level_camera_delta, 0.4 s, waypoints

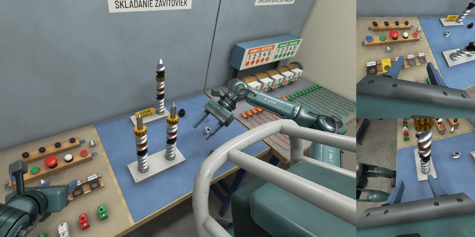R 125 500 526, -64 64 -42, -55 0 83, 62. L -294 507 284, -9 66 75, 99 -1 12, 62. Base. Camera 651, 5 64 76, 100 -7 0

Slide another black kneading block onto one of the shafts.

R583595501500493500500 L500500500
